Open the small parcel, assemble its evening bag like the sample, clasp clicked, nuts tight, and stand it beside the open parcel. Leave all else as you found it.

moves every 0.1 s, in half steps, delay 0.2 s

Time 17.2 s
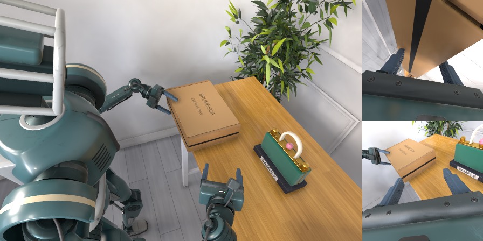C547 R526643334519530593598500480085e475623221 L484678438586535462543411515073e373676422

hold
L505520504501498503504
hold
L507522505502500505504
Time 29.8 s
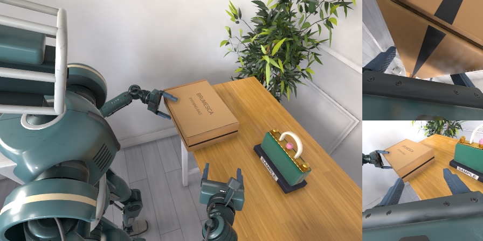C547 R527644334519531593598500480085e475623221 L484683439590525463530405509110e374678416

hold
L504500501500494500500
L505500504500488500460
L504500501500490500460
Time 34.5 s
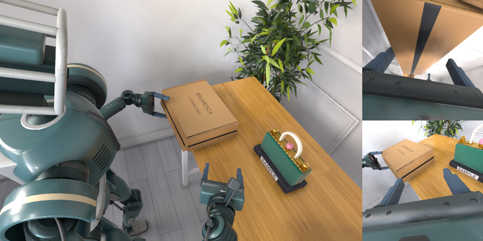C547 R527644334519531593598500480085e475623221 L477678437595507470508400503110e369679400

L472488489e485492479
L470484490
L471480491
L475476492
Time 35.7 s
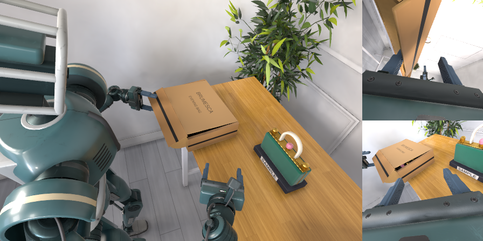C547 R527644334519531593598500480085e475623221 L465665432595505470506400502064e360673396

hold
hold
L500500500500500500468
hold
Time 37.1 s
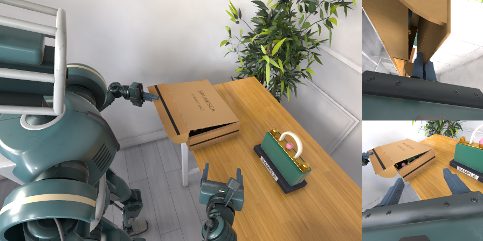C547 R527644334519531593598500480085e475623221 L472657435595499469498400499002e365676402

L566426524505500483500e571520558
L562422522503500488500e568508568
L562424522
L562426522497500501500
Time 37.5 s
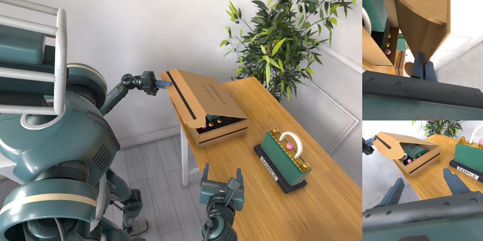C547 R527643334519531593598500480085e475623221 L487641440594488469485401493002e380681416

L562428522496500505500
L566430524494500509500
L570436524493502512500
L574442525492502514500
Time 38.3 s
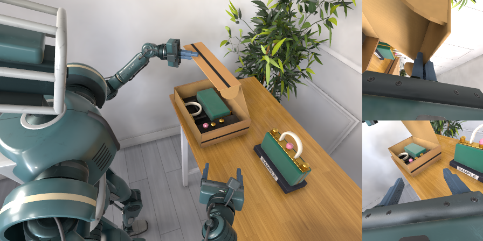C547 R527644334519531593598500480085e475623221 L517614452595503470504400500002e405657457

L587472524486502529500e592426528
L588480522486502529500e603440506
L592488524486502531500e612444489
L594496522487502532500e617442476
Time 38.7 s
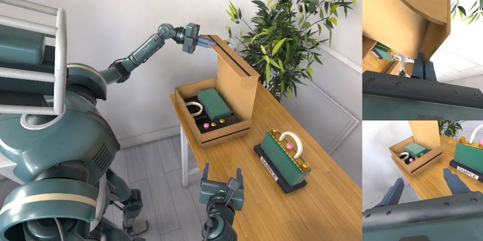C547 R527644334519531593598500480085e475623221 L534607459593521470525404508002e425640465

L593504520487502532500
L590512518487500532500
L577518513490500526500
L564520508491500522500
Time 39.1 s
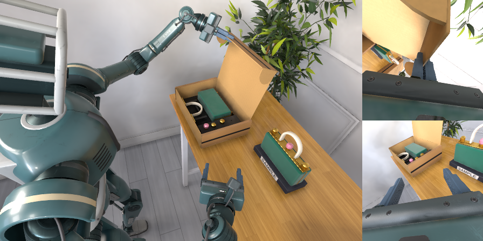C547 R527644334519531593598500480085e475623221 L553606467586539467546412516002e448625459

L539516498494500515500
L518512492
hold
hold
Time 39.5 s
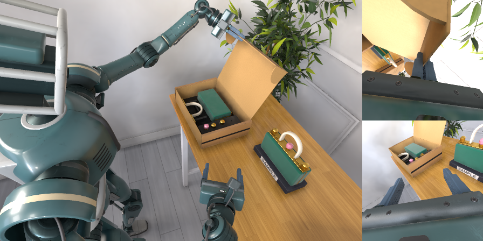C547 R527644334519531593598500480085e475623221 L561607470582546466554418520002e458615453

L502506490497504501540
L502506490497504501540
L502506490497502501540
L500502494499502502540
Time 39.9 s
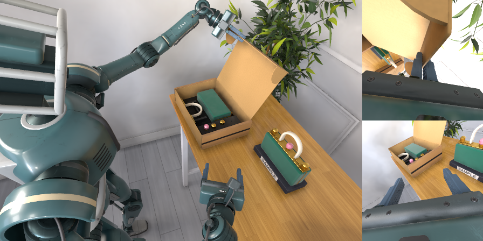C547 R527644334519531593598500480085e475623221 L561608469582546465554418520014e458615453

L501500496500502500540
L501500498500500500540
L501502498500500500539
hold
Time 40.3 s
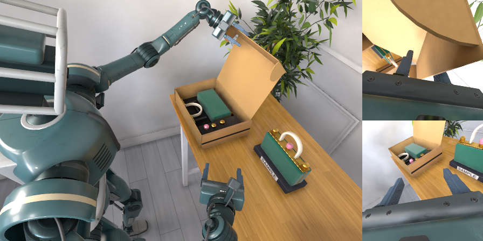C547 R527644334519531593598500480085e475623221 L561608468582546465554419520050e458615453

hold
L500500500
hold
hold
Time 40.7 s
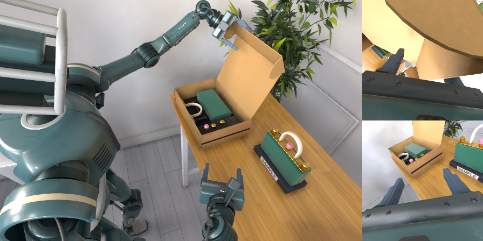C547 R527644334519531593598500480085e475623221 L561608468582546465554419520080e458615453

L498496499500500500530
L487478495
L471458491
L456448487
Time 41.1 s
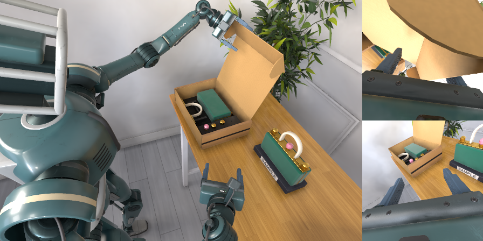C547 R527644334519531593598500480085e475623221 L560606468582546465554419520095e458615453

L448450484
L433466478
L417488471
L412520472499498508500e431544537
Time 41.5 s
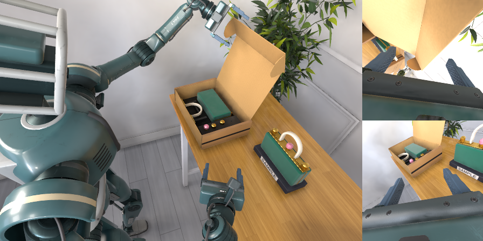C547 R527644334519531593598500480085e475623221 L549597464582546465554419520110e450617459

L421548477500498517500e440538528
L448572486500496526500
L474586494500494532500
L489594500500494537500
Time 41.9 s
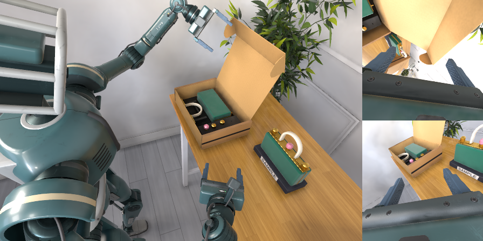C547 R527644334519531593598500480085e475623221 L533605458577555467562425522110e437626465

L496594505502494538500
L498592506502494538500
L499590504500494537500
L499588504501494535500
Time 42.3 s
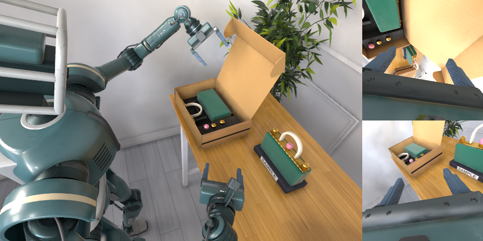C547 R527644334519531593598500480085e475623221 L532625459561574471579444525110e438627465

L499588504501494535500
L499588504501494535500
L498588506503494536500
L497586503503494536500
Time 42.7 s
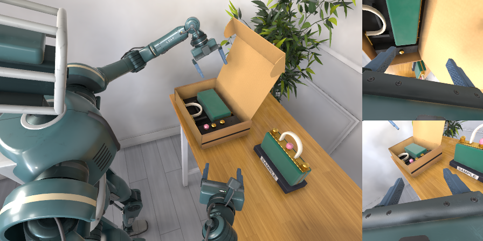C547 R527644334519531593598500480085e475623221 L531644460541587473590467529110e442628462

L497584503501492535500
L497586503501492535500
L497582503501494535500
L499552502502496522500
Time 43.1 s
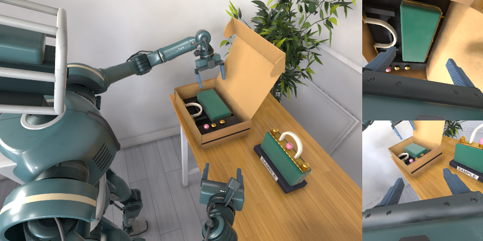C547 R527644334519531593598500480085e475623221 L530663461518595475594492534110e450629456

L500518500
hold
L499500502
L500504500
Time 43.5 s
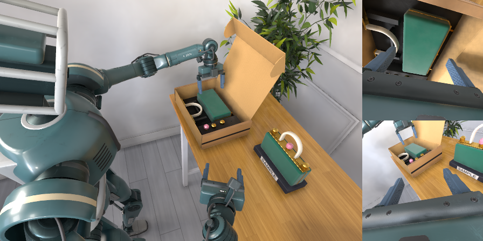C547 R527644334519531593598500480085e475623221 L530669461509597475593501536110e455629453

L501526498
L500550494
L501564492
L501564492
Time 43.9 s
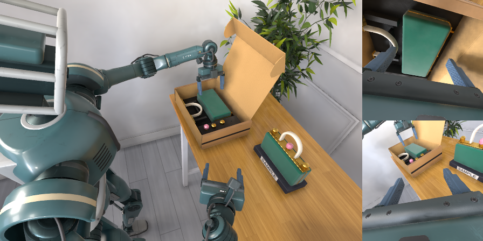C547 R527644334519531593598500480085e475623221 L530675460509597475593501536110e454632453

L500552494
L500538496
L501520498
hold
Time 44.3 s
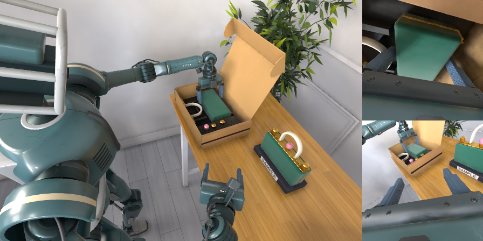C547 R527644334519531593598500480085e475623221 L530686459509597476593501536110e454636452

hold
L500498500500500500460
L500500500500500500460
L500500500500500500460
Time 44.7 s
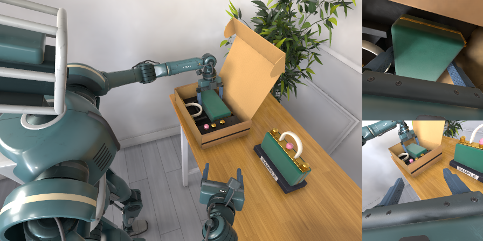C547 R527644334519531593598500480085e475623221 L530687459509597476593501536105e454636451

L500500500500500500490
L500500500500500500490
L500500500500500500490
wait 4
L500456500
L500412500
L502388501
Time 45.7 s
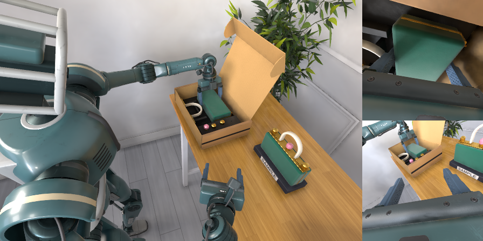C547 R527644334519531593598500480085e475623221 L530687459508597476593501536100e454635452

L500390496499500497500e504466506
L500408474501504487500
L498432452501506475500
L493460437500508468500
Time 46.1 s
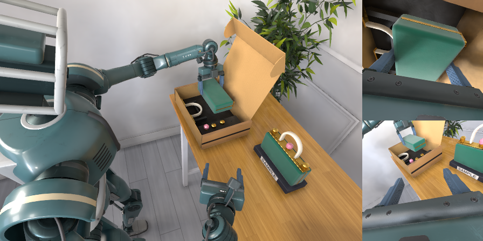C547 R527644334519531593598500480085e475623221 L530664458510596476593499536100e453629454

L492480432499510465500
L493490431499510465500
L494490429501510464500
L494488429501510464500
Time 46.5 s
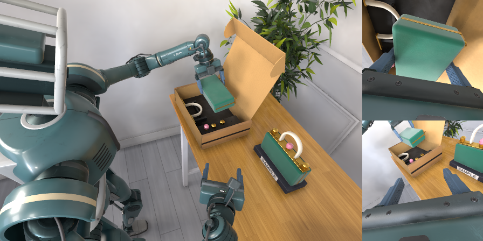C547 R527644334519531593598500480085e475623221 L530657444531592477593476529100e442636460

L494488429500510463500
L496488429500510463500
L498488430501512464500
L499488431501510466500
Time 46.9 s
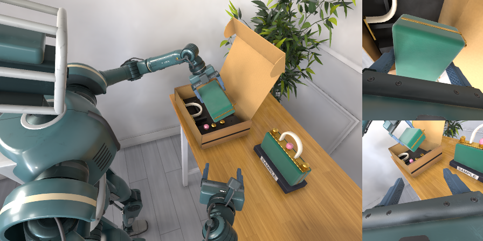C547 R527644334519531593598500480085e475623221 L529655429553581476585451522100e433641461

L499490431501510466500
L501490432501510464500
L502490434501510464500
L503490432500510463500
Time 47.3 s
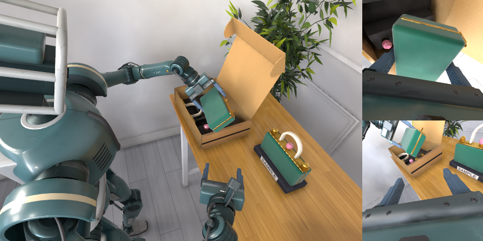C547 R527644334519531593598500480085e475623221 L530653414570566473570430514100e429647460

L505490433500510463500
L506490436501510466500
L508492436501510466500
L510492437501510464500e499544465
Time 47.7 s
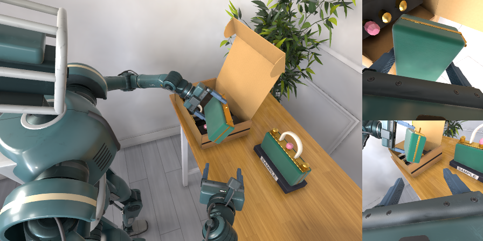C547 R527644334519531593598500480085e475623221 L531652399583545468550414508100e428656455

L510492437501508464500e498544461
L508492436501508464500e498550450
L508492436501510464500e494558435
L508494436501510464500e492562424
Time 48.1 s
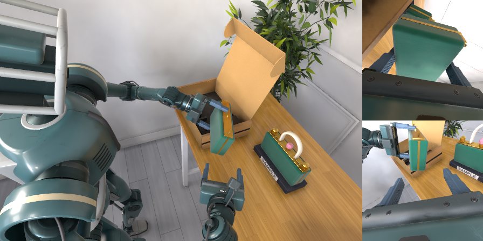C547 R527644334519531593598500480085e475623221 L534650385590523462526404503100e428666445

L508492443500508468500e493552426
L505494465499504480500e494530455
L501496487e498510484
Le498500499
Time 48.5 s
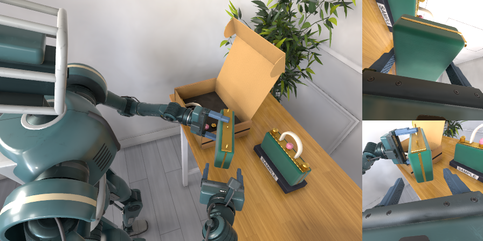C547 R527644334519531593598500480085e475623221 L536649372590502456502400500100e427676432

hold
R500500504
R506504524
R514506546500498500500
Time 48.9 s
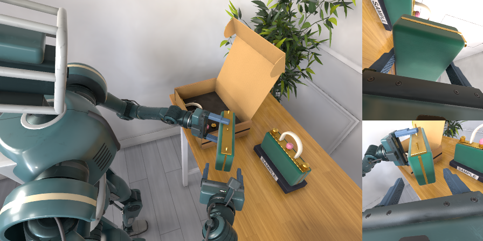C547 R527644334519531593598500480085e475623221 L536649372590501456501400500100e427676432

R516506558
R516506558
R510506545
R507504531
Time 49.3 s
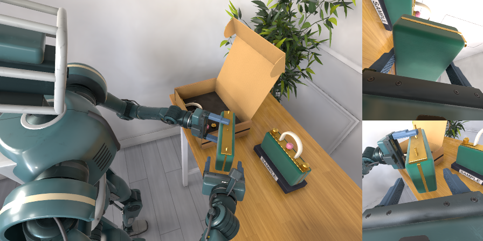C547 R530645344518531593598500481085e484624229 L536649372590501456501400500100e427676432

R505502515
R502500505
hold
R498498499500500500460
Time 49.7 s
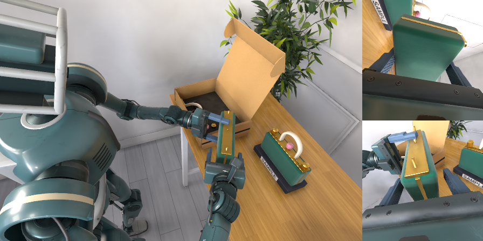C547 R531646350518531593598500481085e487624232 L536649372590501456501400500100e427676432

R498500499500500500460
R498500499500500500460
R500500500500500500460
R500500500500500500460
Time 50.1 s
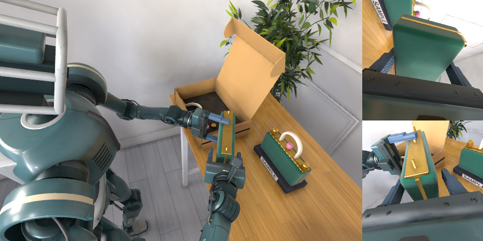C547 R531646350518531593598500481069e487624232 L536649372590501456501400500100e427676432

R500500500500500500460
R500500500500500500490
R500500500500500500490
R500500500500500500490
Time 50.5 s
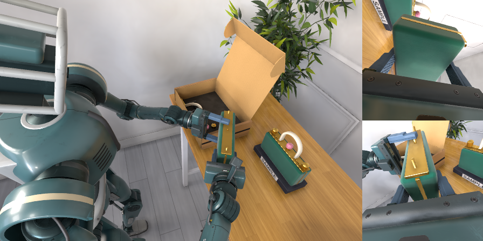C547 R531646350518531593598500481051e487624232 L536649372590501456501400500100e427676432

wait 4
L500500500501500498510
hold
L500500500500500500500
R500494500
L484500509e483504504
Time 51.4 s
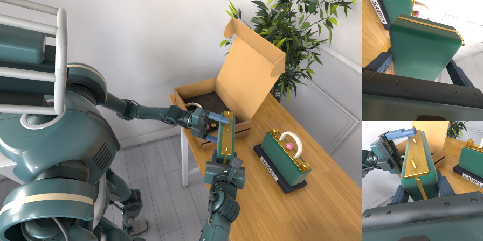C547 R531646350518531593598500481051e487624232 L536649372590500456500400500110e427676432

L456498525e452508511
L441496535507504503500e446496532
L449496531518512509500e471464568
R500514500503498499500 L469500524525518512500e501434591
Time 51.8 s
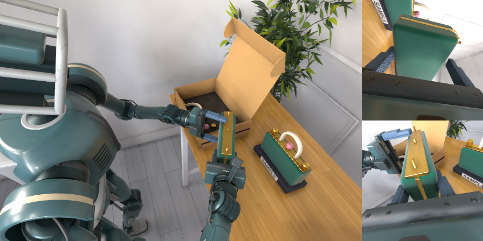C547 R531646350518531593598500481051e487624232 L530649375589501455501400500110e419676435

R500542500503496499500 L482502519527520513500
R500562500502496501500 L490502515529520514500
R499568497502496501500 L492502514529520514500
R499566497503494499500 L495504513529520514500
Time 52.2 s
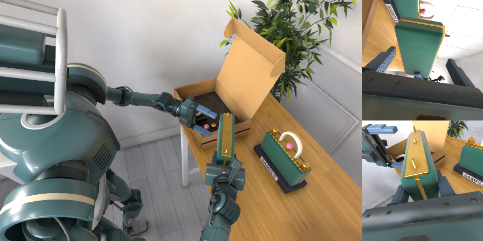C547 R531652350516531594598500483051e487630233 L523649380582518446509402481110e421661453

R499566497 L497506514529520514500
R501566498501496498500 L497506514529518514500
R500568500502494501500 L497506514528518516500
R498558499502496501500 L499506514528520516497
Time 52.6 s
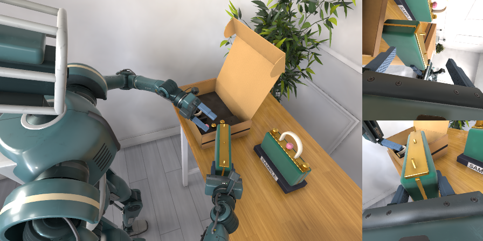C547 R531667349514531594599500486051e484641235 L522649384571539442515410459110e427647461

R498538499 L499506514527520513500
R498520499 L497508514527518513495
R500512500 L498510516529518514500
R500508500 L497512518529518514495
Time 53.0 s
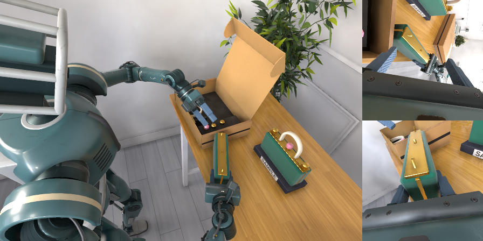C547 R531678349511531595599500488051e482647237 L522651387558558442517422440103e434641461

L499514519529518514500
L499516519529520514493
L498518521529520514500
L497520523529518514491
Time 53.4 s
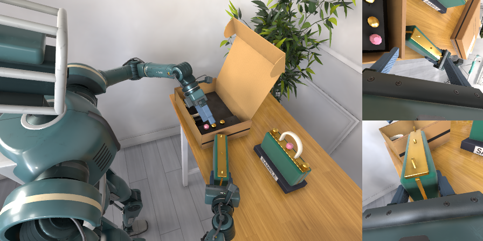C547 R531679349511530595599500488051e481649238 L521653391543575449515439422094e441636460

L497522523529518514500
L498524521529518514489
L499526523529518514500
L499526523527518513487
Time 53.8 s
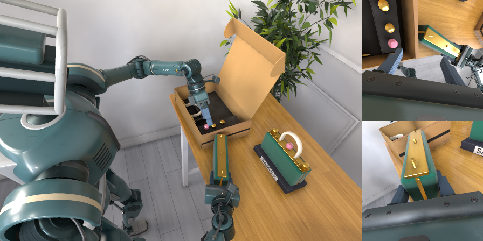C547 R531679349511530595599500488051e481649238 L520658396527588461509458410078e448633457

L499528523527518513500
L499528525529518514486
L499528525529518514500
L499528525529518514485
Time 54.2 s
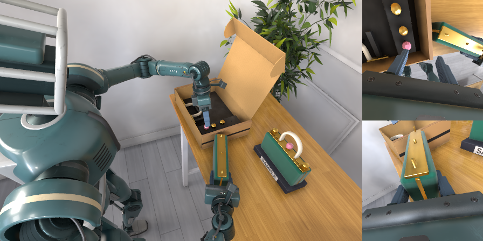C547 R531679349511530595599500488051e481649238 L520663401513597478499477403056e454630453

L499526525529518514500
L501518520522514511500
L501510509511508504500
L499502502
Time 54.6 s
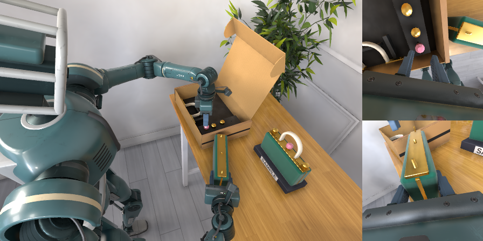C547 R531679349511530595599500488051e481649238 L520669407500600497487497401037e460628449

hold
hold
R500504500 L504526500
R500506500 L508548497501498498500
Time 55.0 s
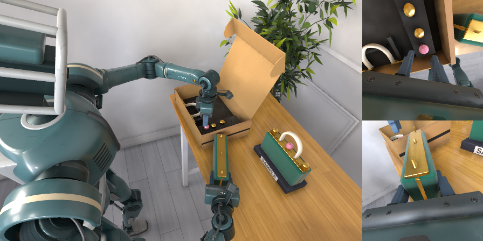C547 R531679349511530595599500488051e481649238 L519670407499600500485500401037e460628449

L506550496
L505532498
L503516499
hold
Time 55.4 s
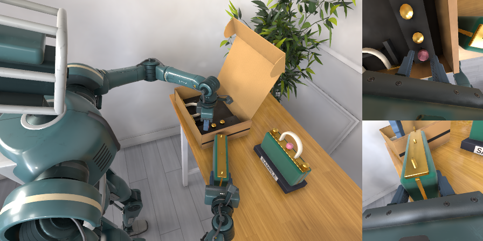C547 R531680349511529595599500488051e480650238 L521678407500600500486500401037e460632448

hold
L500500500498500499463
hold
hold
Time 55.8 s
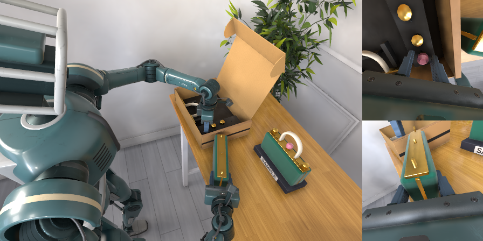C547 R531680349511529595599500488051e480650238 L521679407500600500486500401037e460632448

hold
hold
hold
hold
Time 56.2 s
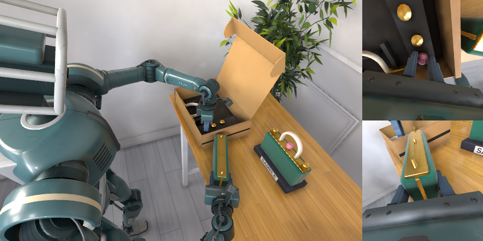C547 R531680349511529595599500488051e480650238 L521679407500600500486500401023e459632448

hold
R500506500 L499462502
R500508500 L500424500
R499508502 L503410488e519454495
L505424470502500501500e527446485
L513454445e537460467
